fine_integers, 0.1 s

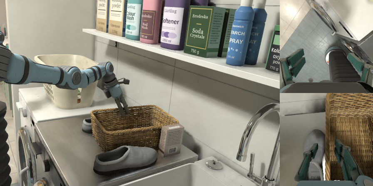R 600 -438 116, 27 -34 -90, -78 -62 0, 50. L 552 212 178, 0 0 -100, 0 -100 0, 120. Camera -548 -740 580, 94 18 -30, 21 -97 8
60043,-43796,11586,26013,-12582,5867,5045,55212,21199,17791,-31415,-10,3,12000

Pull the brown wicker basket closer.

60115,-43809,11573,25869,-12530,6266,5042,55204,21178,17796,-31416,-9,1,12000
